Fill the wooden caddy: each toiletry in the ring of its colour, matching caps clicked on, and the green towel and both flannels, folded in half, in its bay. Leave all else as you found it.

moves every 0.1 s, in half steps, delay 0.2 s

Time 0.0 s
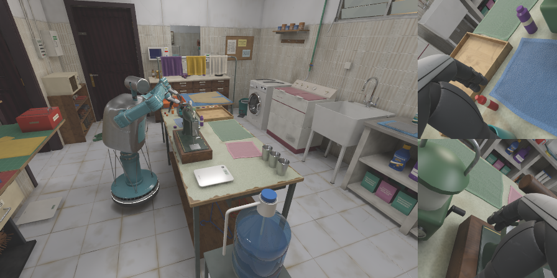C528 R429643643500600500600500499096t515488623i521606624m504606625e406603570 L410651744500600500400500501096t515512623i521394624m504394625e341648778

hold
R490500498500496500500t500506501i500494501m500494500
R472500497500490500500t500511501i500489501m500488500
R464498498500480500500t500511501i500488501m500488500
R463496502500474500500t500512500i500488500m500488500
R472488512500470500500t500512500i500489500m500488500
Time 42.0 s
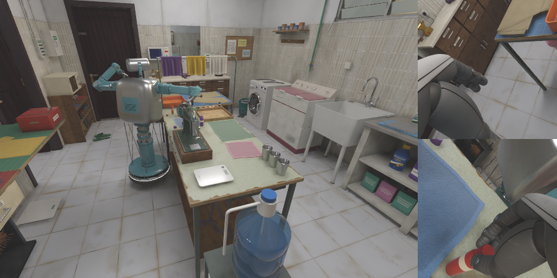C528 R447676761497600500412497453010t515534623i520558624m503561624e462616708 L251626844500600500474500404096t515512623i521394624m504394625e201623784

R502514500
R502516500
R502518500
R502500500500500500500t502523491i500487495m501493498
hold
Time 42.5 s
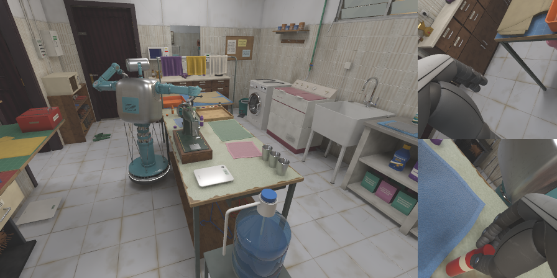C528 R446677761496600500412497453009t516534623i520557624m503560624e462616708 L251626844500600500474500404096t515512623i521394624m504394625e201623784

hold
hold
Rm501491496
hold
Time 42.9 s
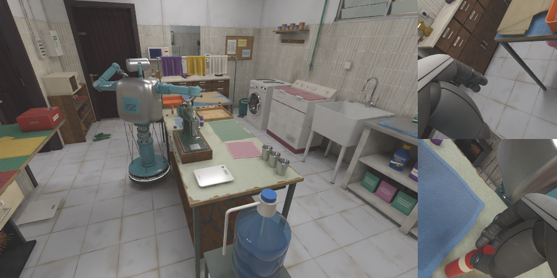C528 R447676761496600500412497453009t516535623i521557624m504561625e462616708 L251626844500600500474500404096t515512623i521394624m504394625e201623784

Rt501521492i499488495
R500492500t501519493i500490496m501492497
R500480500t501518493
R500466500t501515495i500493497m501493498
R500456502t500511497i499495498m500494498
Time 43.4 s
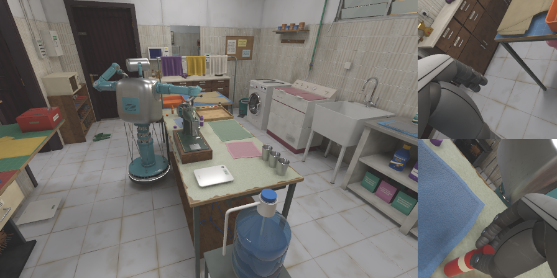C528 R447675761496600500412497453009t516534623i521557624m504561625e462616708 L251626844500600500474500404096t515512623i521394624m504394625e201623784

R499452504
R497454504
R497466504i499495499
R499478504
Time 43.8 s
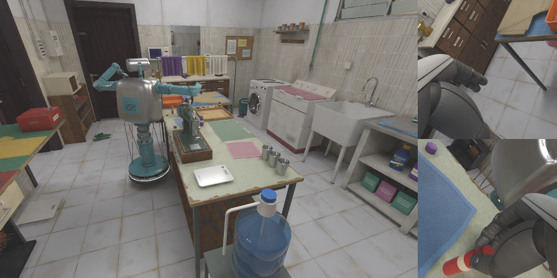C528 R447666761497600500412497453010t516534624i521557624m504561625e461616707 L251626844500600500474500404096t515512623i521394624m504394625e201623784

R500490502
R500496500
hold
Rt501510497i500495498
